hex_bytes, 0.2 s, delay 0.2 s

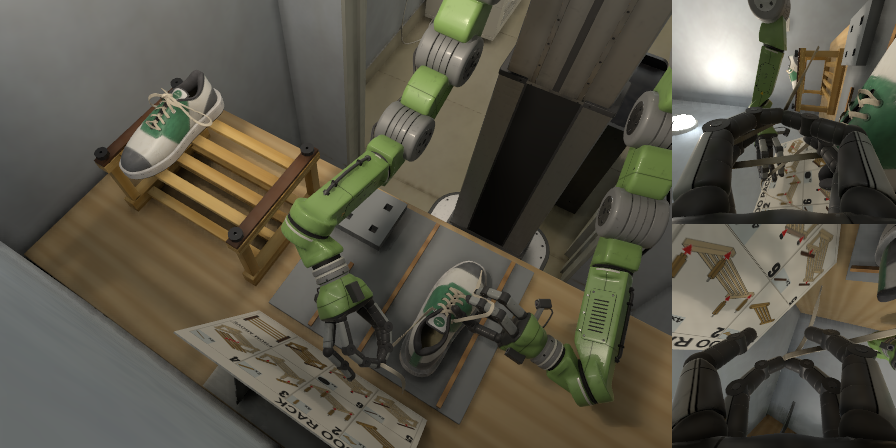R 25 809 194, 40 41 -82, 76 34 55, 53, tips 19 -38 147, 18 31 146, -18 6 143, -18 -6 142. L 210 857 317, -81 -20 55, -17 98 11, 0, tips 17 3 130, 18 -7 132, -18 -40 147, -18 32 146. Base. Camera 1024, -4 87 49, 100 4 0

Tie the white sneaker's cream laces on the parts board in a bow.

8048348E78457CD802950800800800800800800800800800800800800800800800800800800FFF800800800800800800800800800800800800800800800
